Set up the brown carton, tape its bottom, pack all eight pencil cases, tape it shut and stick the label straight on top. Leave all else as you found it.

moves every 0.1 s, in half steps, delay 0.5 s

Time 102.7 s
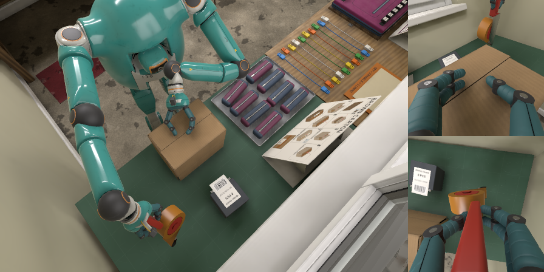C568 R454707259520597489440504420016t500482645i512515646m488515646e409665330 L472721344511549414402518497036t500527645i512473646m488472647e532719416

R458436557509506488500e426512491 L506528500507498498500
R452426566510506486500e415492494
R451426568510504486500e409476499 L506530500
R454426566512504487500e412462506
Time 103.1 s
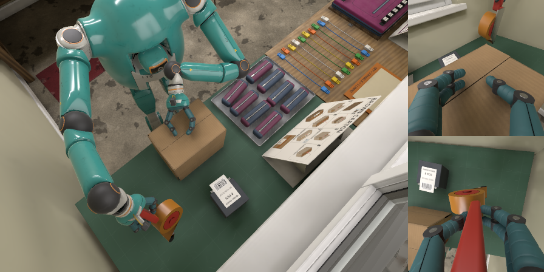C568 R451701264523597491438507422016t500482645i512515646m488515646e398671327 L473721343511549413402518497036t500526645i512473646m488472647e533719417

R460428566512504487500e416456511
R472430565512504487500e428452514
R487440565511504489500e445454514 L506528502
R508448564510504492500e468456512
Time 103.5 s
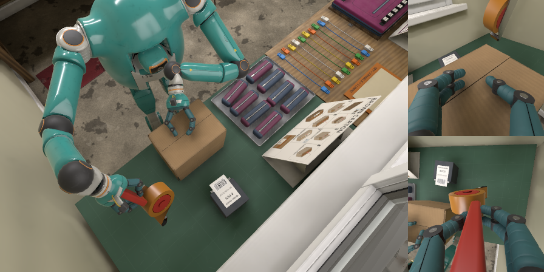C568 R441688277531595494436516425016t500482645i512515646m488515646e382673325 L473721343512548413402517496036t500526645i512473646m488472647e532720417

R527454561510502494500e492462508
R551466559511500497500e521476499
R570478558511500499500e543486493
R584486557510500501500
